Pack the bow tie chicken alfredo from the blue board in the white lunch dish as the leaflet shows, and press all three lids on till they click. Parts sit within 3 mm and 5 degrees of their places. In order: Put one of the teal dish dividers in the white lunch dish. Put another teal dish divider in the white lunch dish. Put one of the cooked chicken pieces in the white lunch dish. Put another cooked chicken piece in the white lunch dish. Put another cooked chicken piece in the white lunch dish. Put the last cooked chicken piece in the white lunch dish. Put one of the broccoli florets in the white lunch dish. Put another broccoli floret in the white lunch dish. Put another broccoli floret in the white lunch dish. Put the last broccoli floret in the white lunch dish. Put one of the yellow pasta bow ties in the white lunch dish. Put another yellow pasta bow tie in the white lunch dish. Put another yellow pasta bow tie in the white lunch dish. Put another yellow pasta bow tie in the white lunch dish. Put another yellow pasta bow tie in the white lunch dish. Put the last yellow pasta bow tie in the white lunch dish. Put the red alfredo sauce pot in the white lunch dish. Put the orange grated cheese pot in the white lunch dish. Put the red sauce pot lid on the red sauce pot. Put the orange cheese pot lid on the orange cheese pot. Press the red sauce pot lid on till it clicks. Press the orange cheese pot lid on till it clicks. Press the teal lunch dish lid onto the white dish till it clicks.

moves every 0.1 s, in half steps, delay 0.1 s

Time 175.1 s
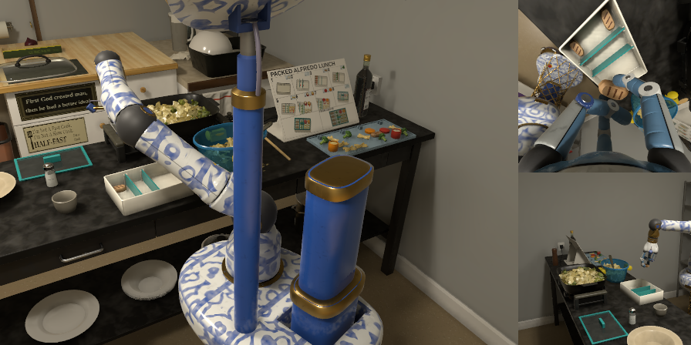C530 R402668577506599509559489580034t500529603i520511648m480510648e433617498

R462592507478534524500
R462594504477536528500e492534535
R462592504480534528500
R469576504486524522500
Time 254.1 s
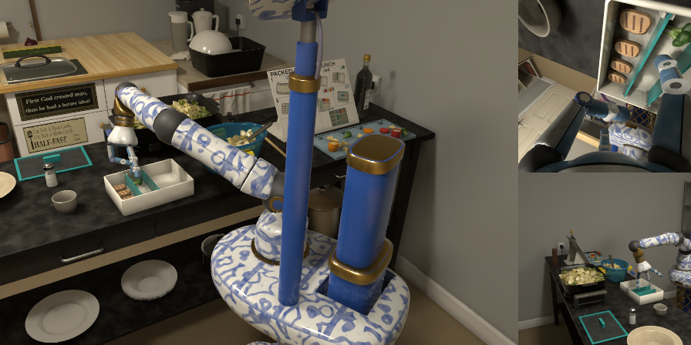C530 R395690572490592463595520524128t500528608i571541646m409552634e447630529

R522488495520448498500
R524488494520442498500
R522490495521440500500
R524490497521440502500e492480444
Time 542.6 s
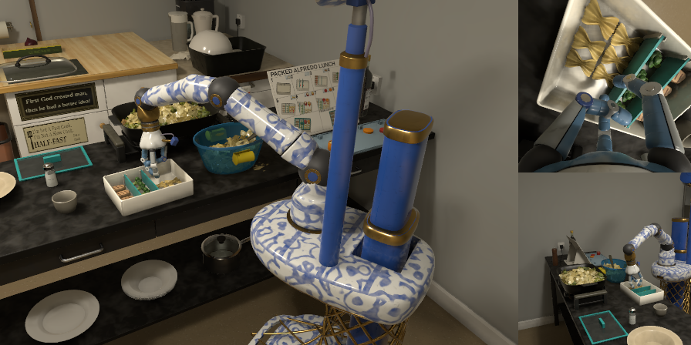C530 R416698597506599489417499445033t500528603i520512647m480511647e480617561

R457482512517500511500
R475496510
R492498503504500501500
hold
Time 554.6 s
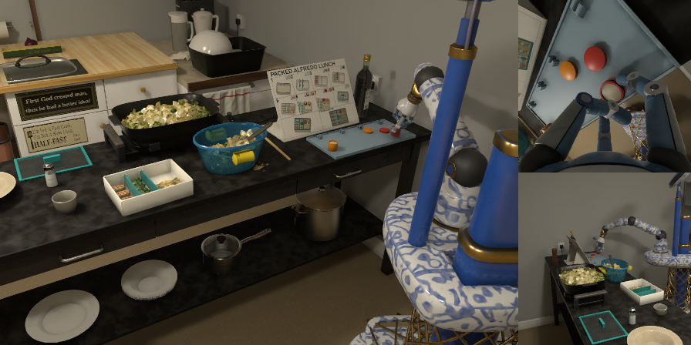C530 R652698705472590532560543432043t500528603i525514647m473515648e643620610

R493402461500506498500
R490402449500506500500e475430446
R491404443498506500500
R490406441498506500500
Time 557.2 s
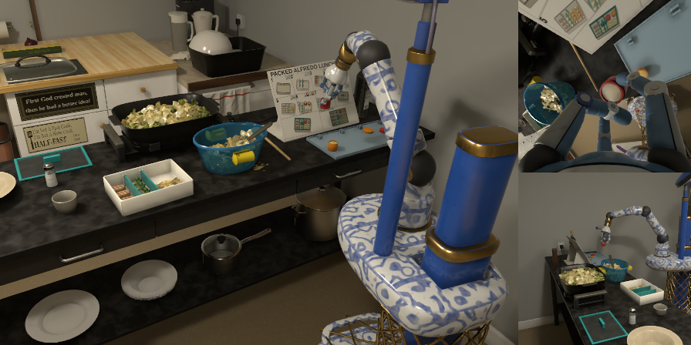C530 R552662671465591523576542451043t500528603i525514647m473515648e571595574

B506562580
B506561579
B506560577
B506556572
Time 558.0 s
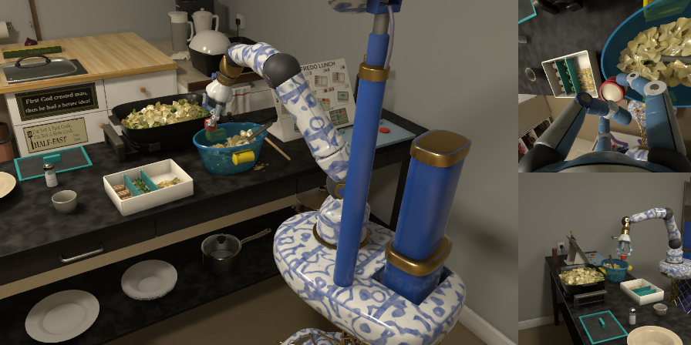C530 R453661613459591507590542487043t500528603i525514647m473515648e511595533

B504526533
B502517523
R502500501499500502500 B501509512
hold
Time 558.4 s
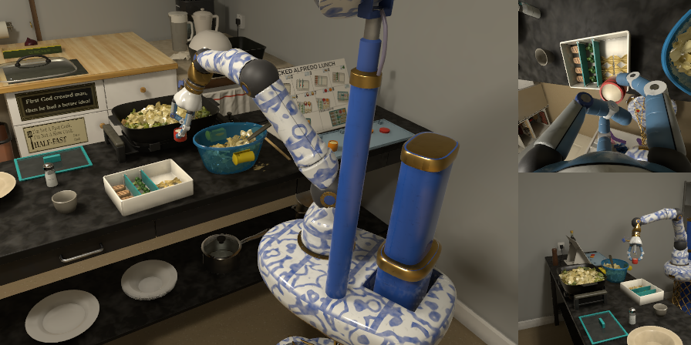C530 R436662596458591503591542495043t500529603i525514647m473515648e503595524

hold
hold
hold
hold
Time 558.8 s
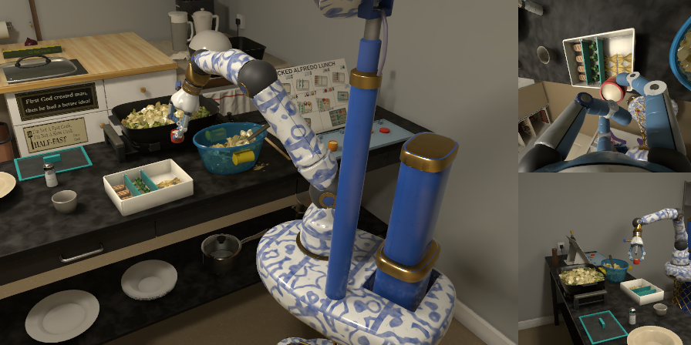C530 R436662595458591503590542495043t500528603i525514647m473515648e503595524

R477526508500502500500
R454554515500504500500
R434576521500508500500
R432582521500510500500
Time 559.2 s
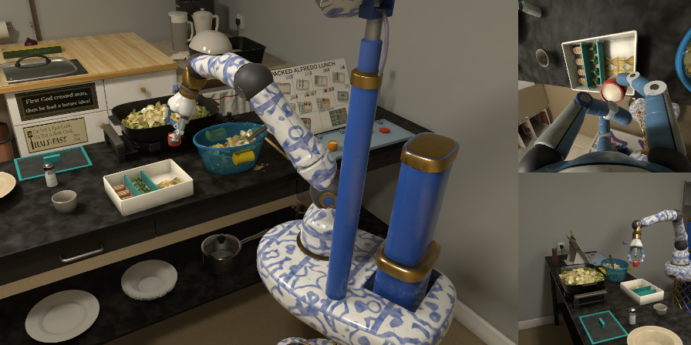C530 R429669597458591503591542493043t500529603i525514647m473515648e496602527

R432584521502510501500
R432580521502508501500
R445564516502506501500
R462544511500504503500
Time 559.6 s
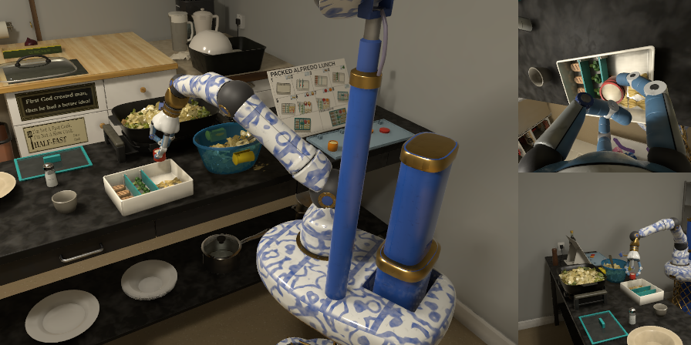C530 R415686602459591505590541487043t500529603i525514647m473515648e487616533

R481522506
hold
R500498500502500501500
R500498500
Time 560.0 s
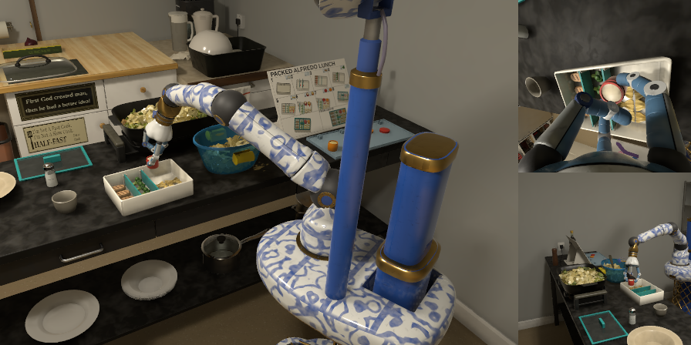C530 R412690603458591506590542486043t500528603i525514647m473515648e485618535

hold
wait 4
R500498500
hold
hold
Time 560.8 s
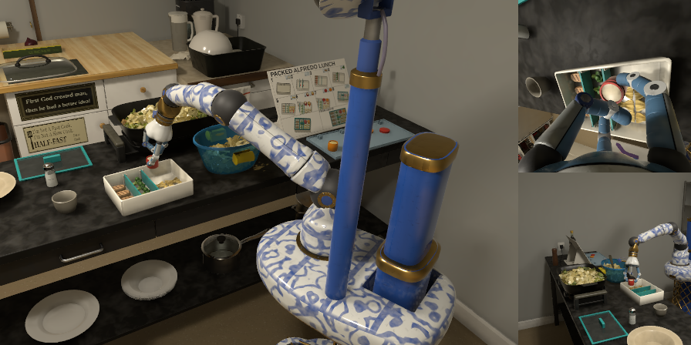C530 R411690603458591507589543486043t500528603i525514647m473515648e485618534

hold
R501532498
R504562498
R504566498
R503552500502500501500
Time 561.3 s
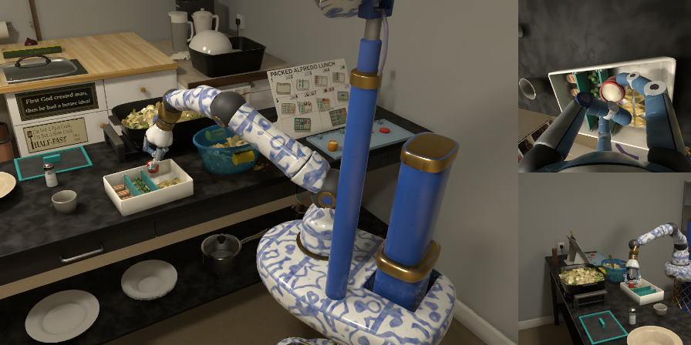C530 R412699603458591506590542486043t500529603i525514647m473515648e484621535

R501536498
R501524498
R501512498
hold
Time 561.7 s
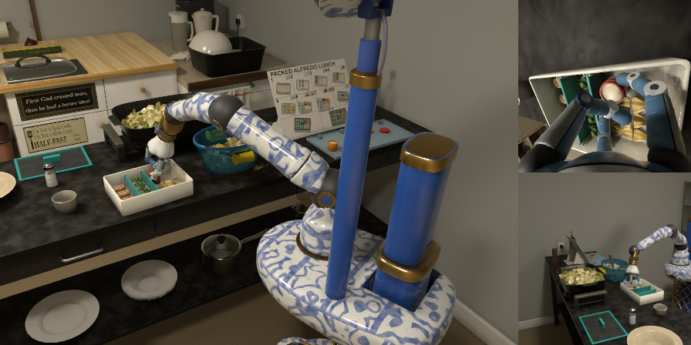C530 R412706602458590507589543487043t500529603i525514647m473515648e483622535

hold
hold
Ri503502500m496502500
hold
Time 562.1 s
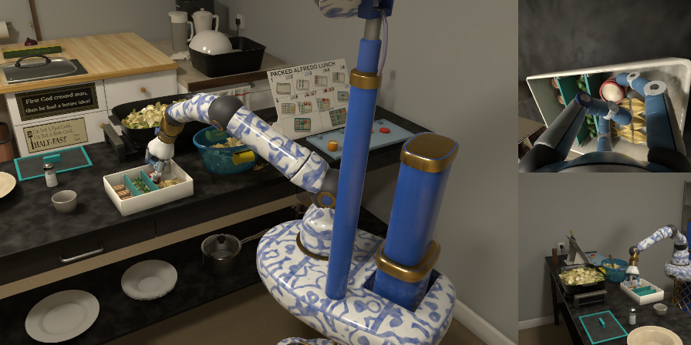C530 R412706602458590507589543487044t500528603i525514647m472516648e483622535

Rt500500499i502501499
Ri503502500m497502500
Ri504502500
Ri503502500m499501499
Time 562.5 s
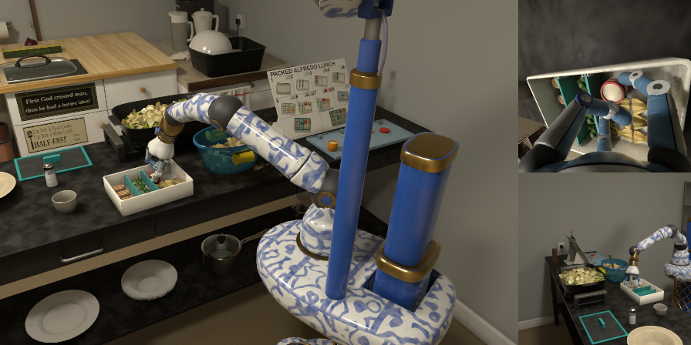C530 R412706602458590507589543487050t500529602i529516647m468518648e483622535

hold
Rt500500501
hold
Rt500500499
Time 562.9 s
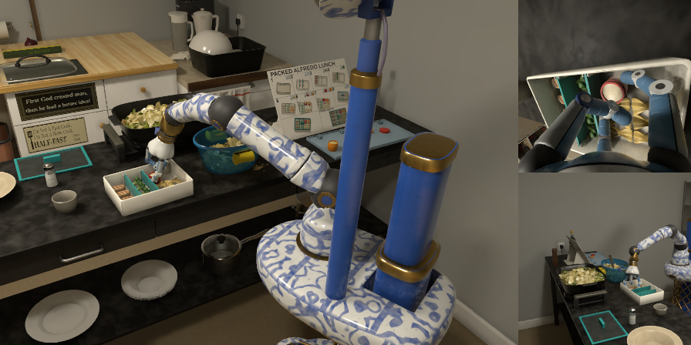C530 R412706602458590507589543487051t500529601i531517647m468519647e483622535

Rm500501500
Rt500500499
R500494500t500500501
R502474497e500492490
R506452489498500496500
R516450472496500479500
R524458458493500460500
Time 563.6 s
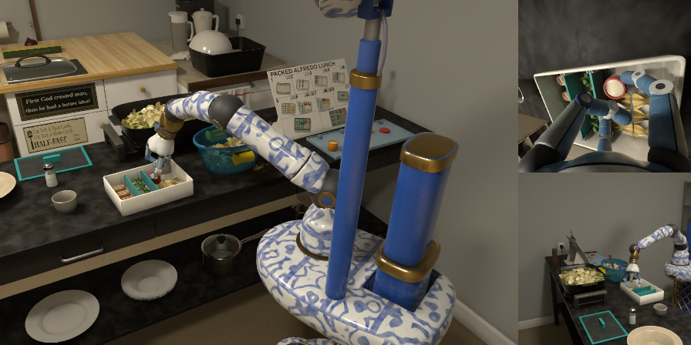C530 R414698600463593506592538486051t500528602i531518647m468519647e483620532

R527474450491500448500
R527486450491500448500
R523496460494502461500
R517498470495502474500
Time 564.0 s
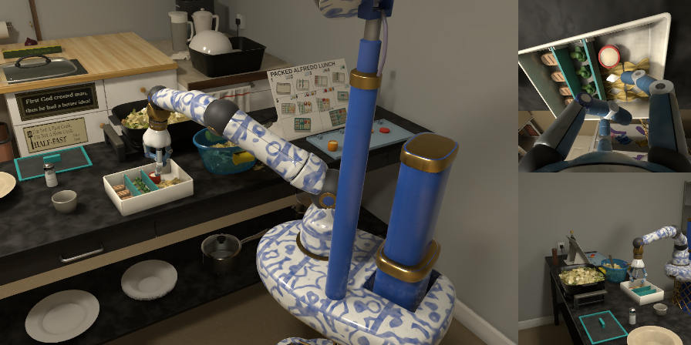C530 R419695591492600502599508485052t500529602i531518647m468519647e479625530

R509500484
R504500495
hold
hold
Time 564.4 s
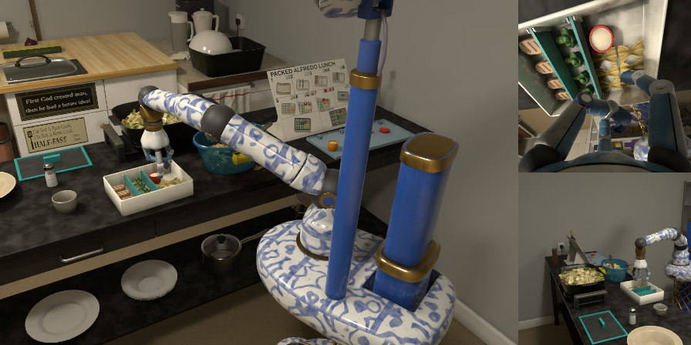C530 R421695588500600500599500484052t500529602i531518647m468519647e479627530

hold
R519472502500478500500
R538444503500454500500
R550430503500438500500
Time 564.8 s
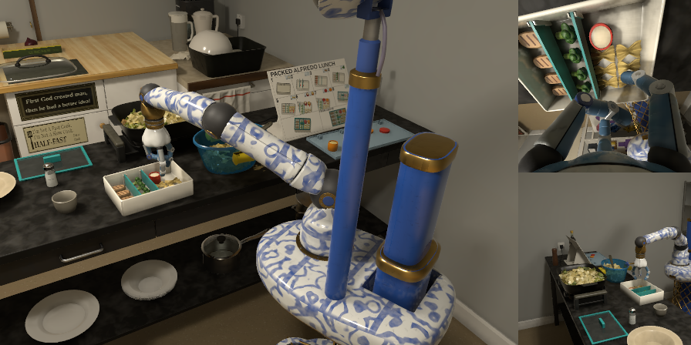C530 R425689588500600500600500500052t500529602i531518647m468519647e481622529

R550430503498430499500
R548432503498424499500
R548434503498424499500
R549430504500426500500
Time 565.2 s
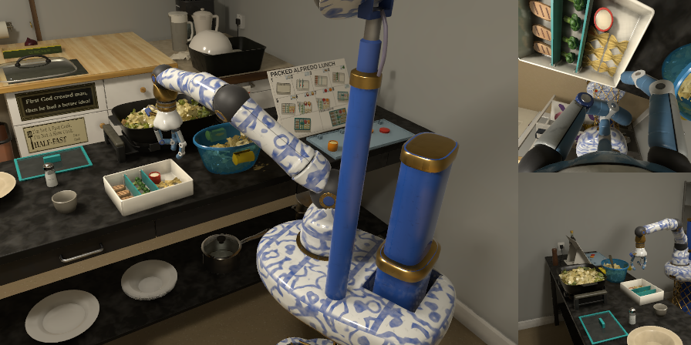C530 R435675589500600500586500551052t500529602i531518647m468519647e489609528

R548430503500430500500e535458494
R540442503498446499500
R529456502500464497500
R516476502500482497500
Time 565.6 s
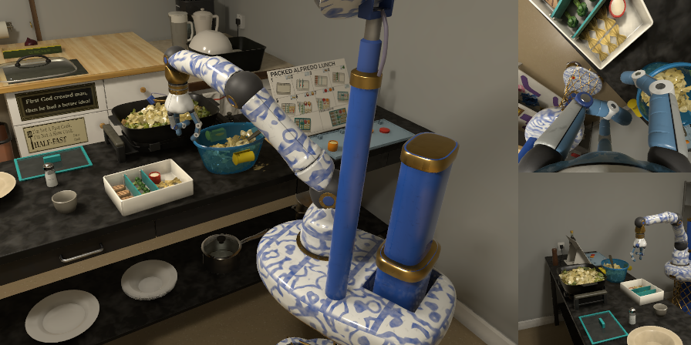C530 R444662590500600500559500581052t500528603i531518647m468519647e496602527

hold
hold
hold
hold
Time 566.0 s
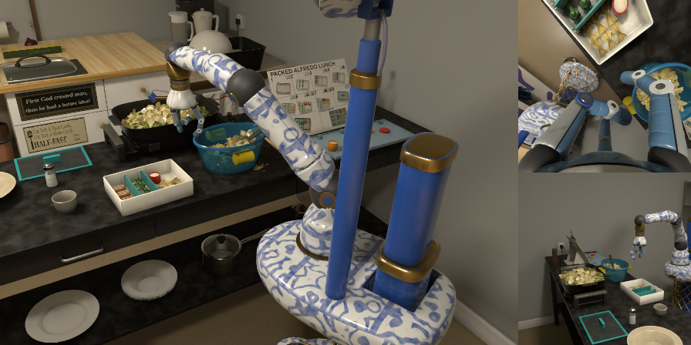C530 R445661590501600500557500582052t500529602i531518647m468519647e496602527

Rm501499500
hold
hold
hold
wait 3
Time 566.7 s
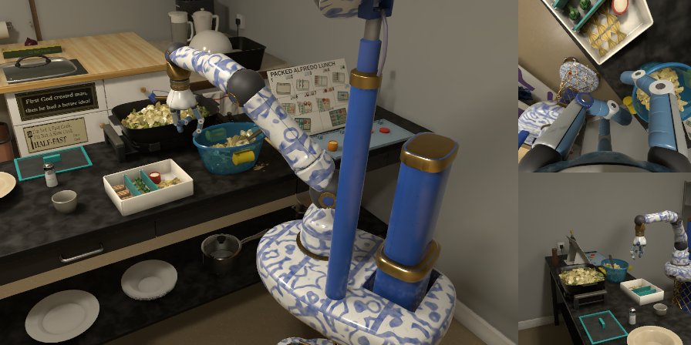C530 R444661590501600500557500582051t500529602i531518647m469518647e496602527

hold
hold
B499498498
B497493489
B493485476
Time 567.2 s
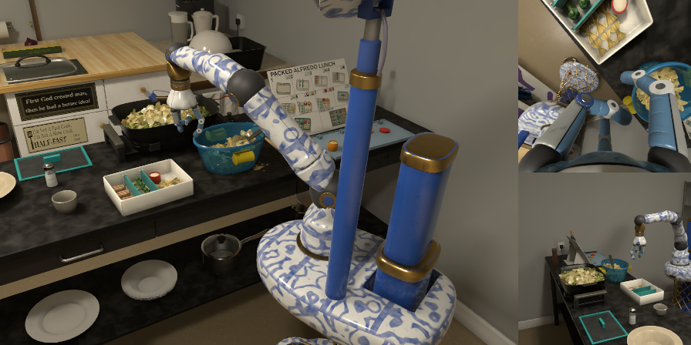C530 R447661592501600500558500582051t500529602i531518647m469518647e497602528

B489476464
B486469453
B483463443
B480458436
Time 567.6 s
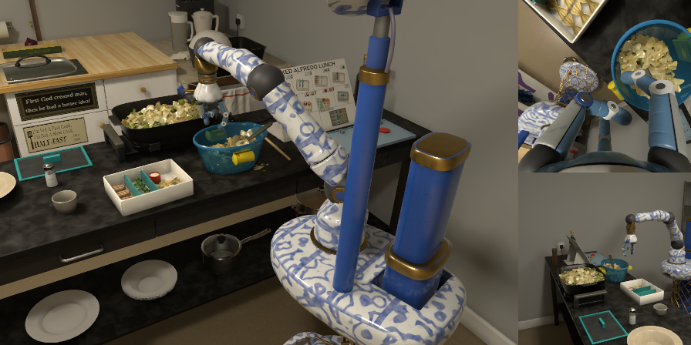C530 R473661612501600500568500573051t500529602i531518647m469518647e515602543

B478454431
B476453428
B476453428
B478454430
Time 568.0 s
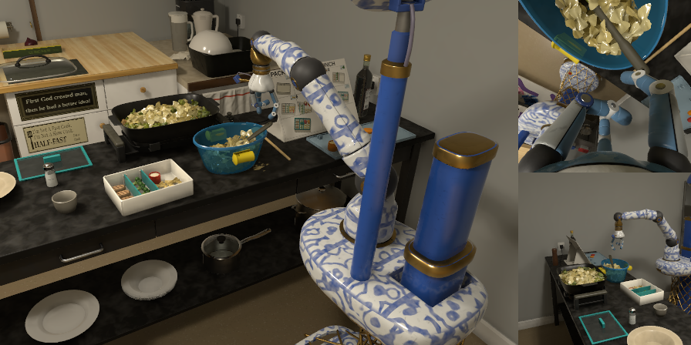C530 R519661637500600500582500558051t500529602i531518647m469518647e546602560

B480457435
R500500500 B482462443
B485468452
B488475462
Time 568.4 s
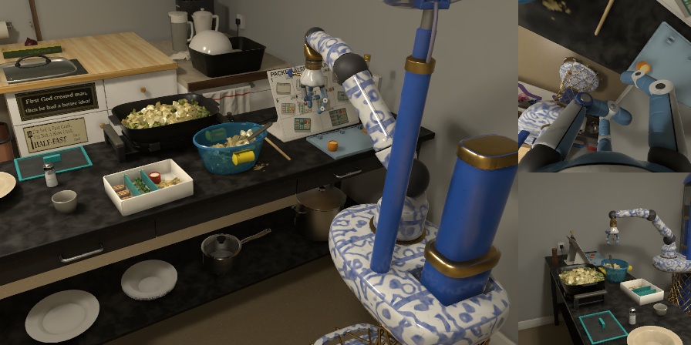C530 R561661649500600500590500543051t500528603i531518647m469518647e573602569

B492483474
B496492487
hold
hold
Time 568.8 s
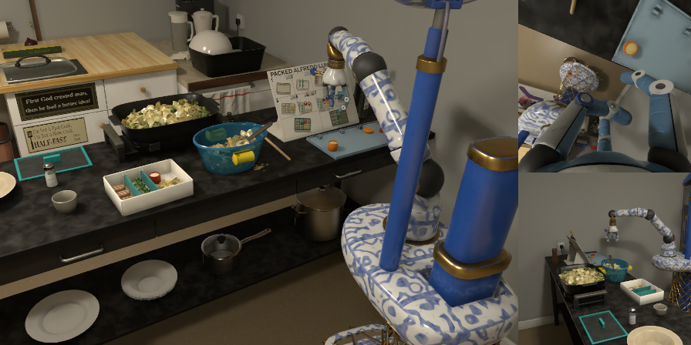C530 R573661652500600500592500538051t500529602i531518647m469518647e582602571

hold
R504510506500478502500
R505522514498454504500
R507528519498438504500
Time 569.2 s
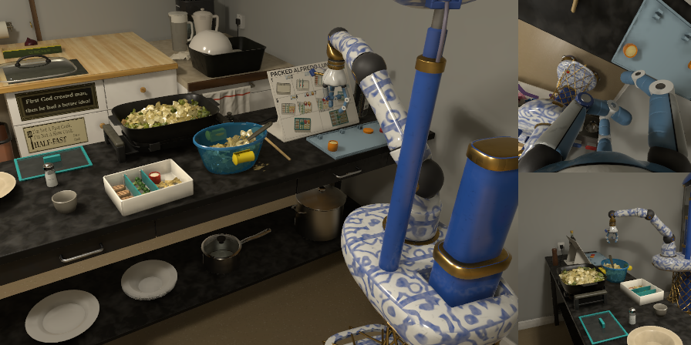C530 R573664653499600499585501552051t500528603i531518647m469518647e583603573

R507528517498430504500
R505524514496428506500
R505524516496428504500
R505524516496430504500
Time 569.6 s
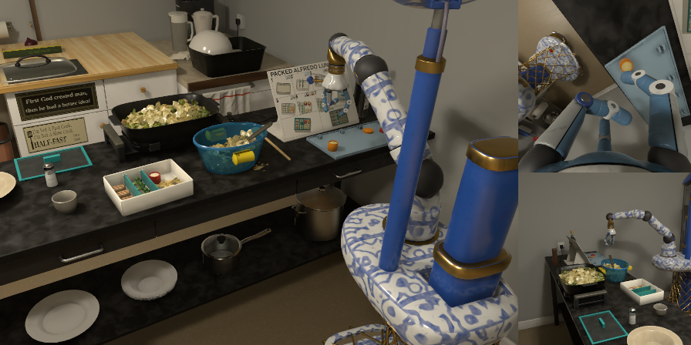C530 R574669657498600496548505588051t500529602i531518647m469518647e586606578

R503522514496428504500
R505520514494430502500
R505522512494430502500
R505520512496430502500
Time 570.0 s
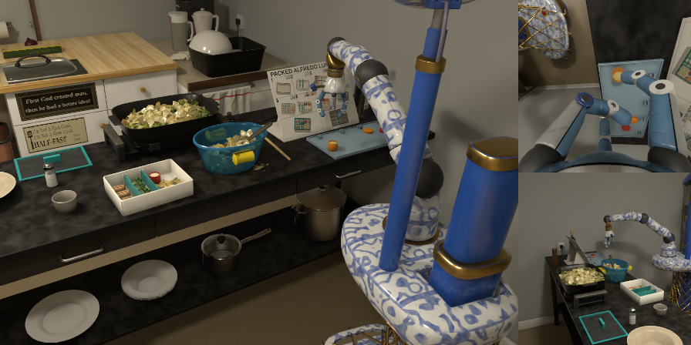C530 R575674659501600491498509600051t500529602i531518647m469518647e588612585

R503520512496428500500
R503520512496428500500
R503520512494430500500
R505520512494430498500
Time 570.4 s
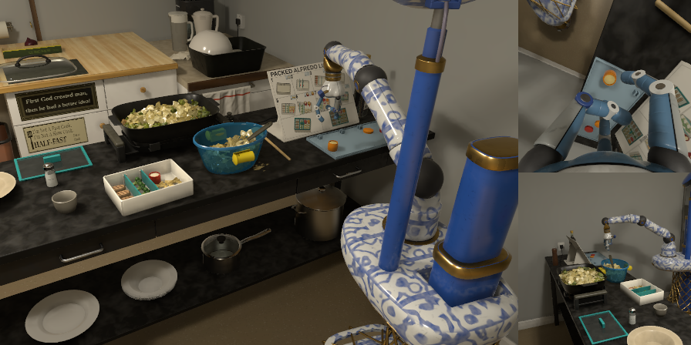C530 R576678662506599490448512585051t500529602i531518647m469518647e589617589

R503520512496428496500
R501520512498428496500
R501518510498428498500
R503520510498428496500e488500499
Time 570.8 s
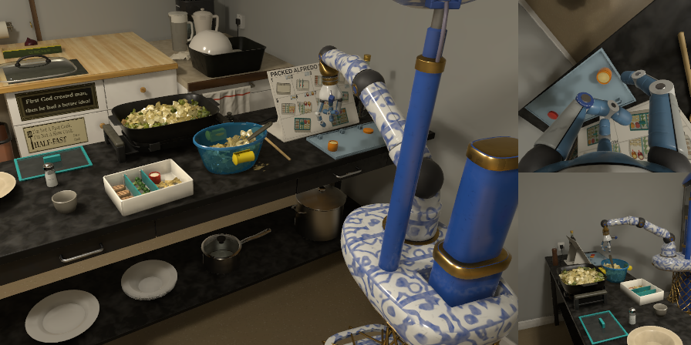C530 R577682665514599493413515547051t500529602i531518647m469518647e588620590

R505520510498430496500e486496493
R503520512498430496500
R503520512500430496500
R503520512500428494500
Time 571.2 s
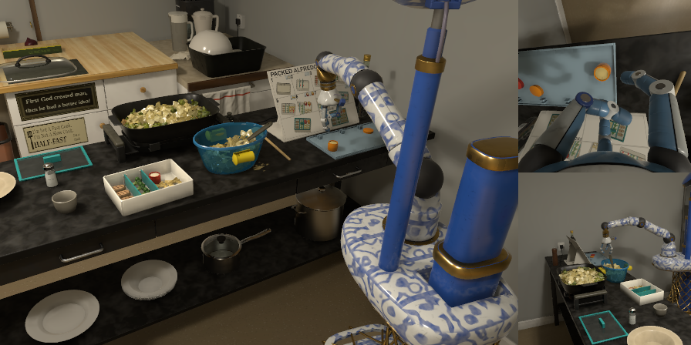C530 R578687667519598500402519497051t500528603i531518647m469518647e586619589

R505520510502428494500
R505522512502430496500
R505524512502428496500
R507526515502430496500
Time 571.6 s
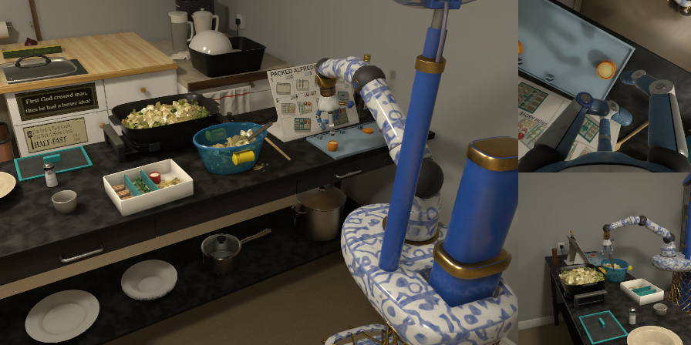C530 R579692670520597512417523448051t500529602i531518647m469518647e588615586

R507526515504434498500
R505522512504446498500
R503516508502462498500
R504508506502482500500
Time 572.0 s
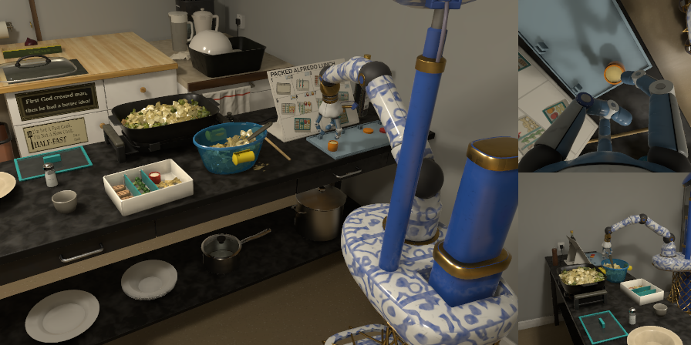C530 R580697673515597521444526421051t500528603i531518647m469518647e591612586

hold
R500500500500500500500
hold
hold
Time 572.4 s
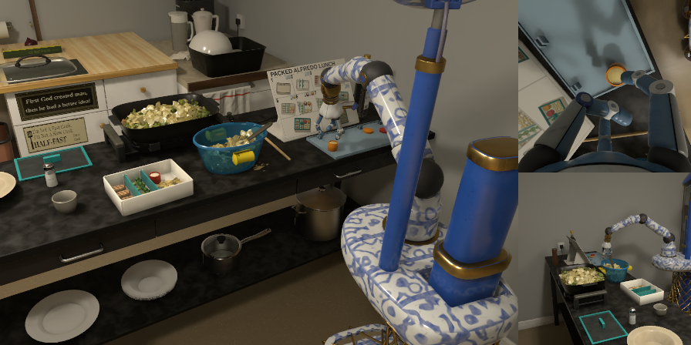C530 R579697674515597521446526420051t500529602i531518647m469518647e592612586

hold
hold
hold
R502500498
R504500498
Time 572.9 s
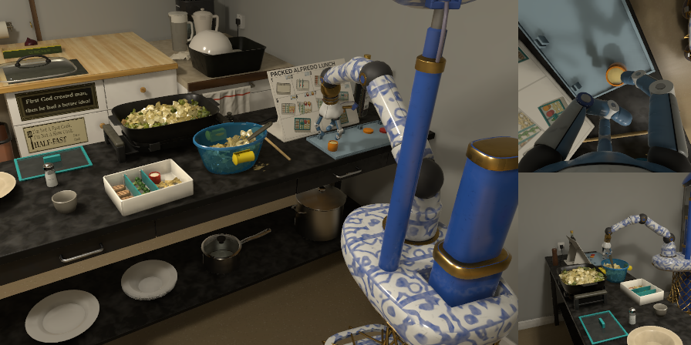C530 R580697674515597521446526420051t500529602i531518647m469518647e592612586

hold
hold
hold
R512516499
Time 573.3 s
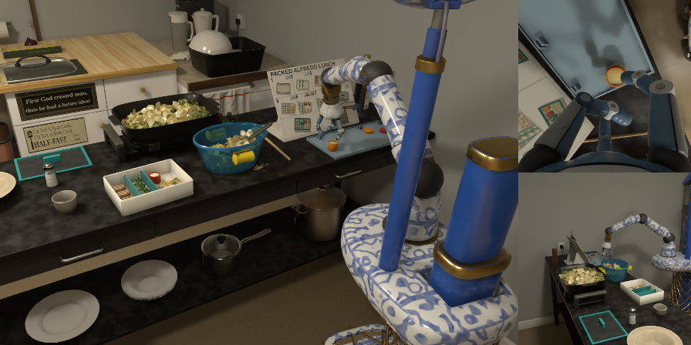C530 R580697674515597521446526420051t500528603i531518647m469518647e592612586

R524532500t500500499
R522534500
R510526499
R502520498t500500501
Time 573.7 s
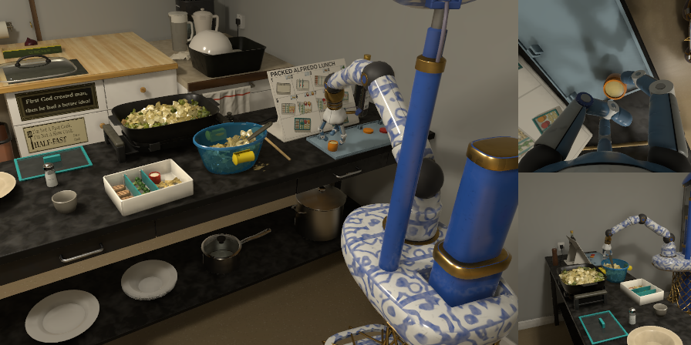C530 R584704673515597521446526420051t500529601i531518647m469518647e593613587

R500516500
R500508500
hold
Rt500500499
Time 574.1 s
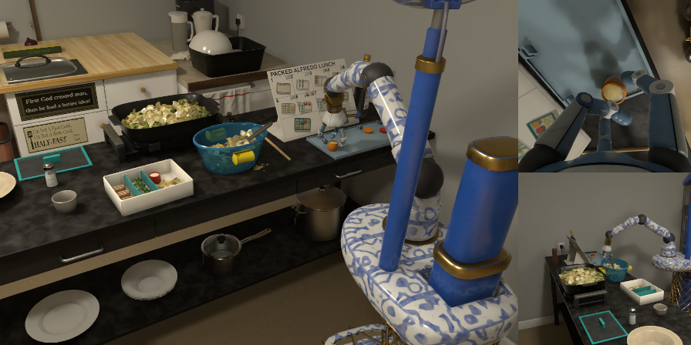C530 R584706674515597521446526420051t500529602i531518647m469518647e593613588

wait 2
Rt500500501i497498500m503498500
Rt500500501
Ri497498500m503498500
Ri497498500m503498500
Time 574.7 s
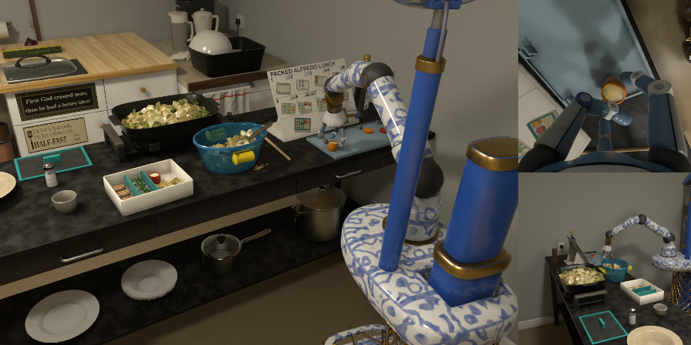C530 R584706674515597521446526420047t500529603i528516647m471516647e593613587

Rt500500499i496498500m503498500
Rm503498500
Ri496498500m503499500
Rt500500501i496499500m504499500
Ri495499499m504500500
Ri494499499m505500500
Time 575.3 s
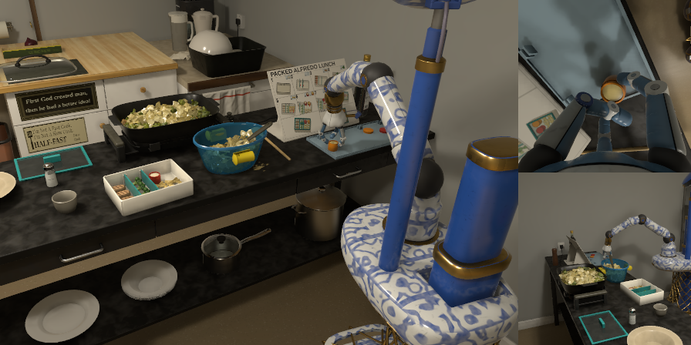C530 R584706673515597521446526420044t500529602i526514647m473515647e593613587

Ri493499498m506500499
Rt500500499i492500498m508500498
R500496500
R498470498
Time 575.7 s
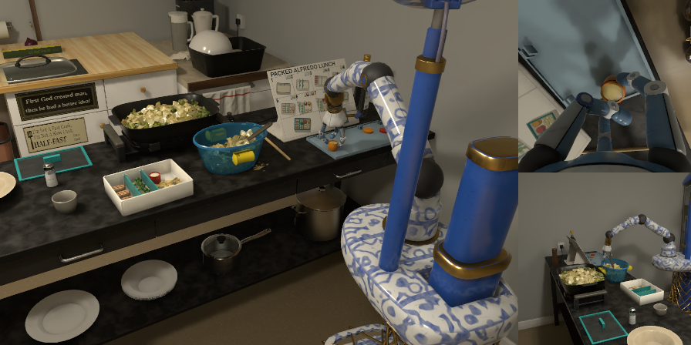C530 R584706673515597521446526420043t500529602i525514647m473515648e593613587

R496440494
R487418483500506500500
R476412472500514500500
R465416461500520500500
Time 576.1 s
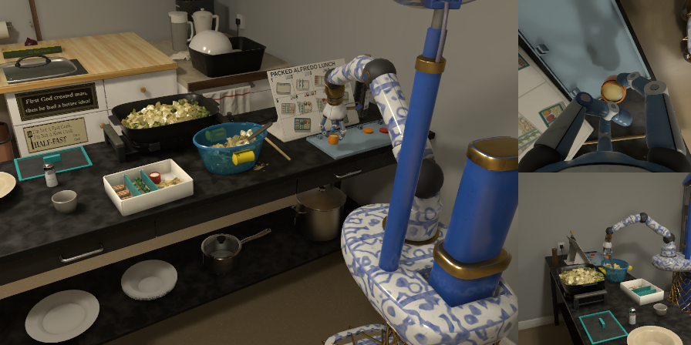C530 R582693671515597521444526422043t500529602i525514647m473516648e593607582

R459420455500522500500
R457424453498524500500
R457424453498524498500e475478464
R457426453498522498500e476480466
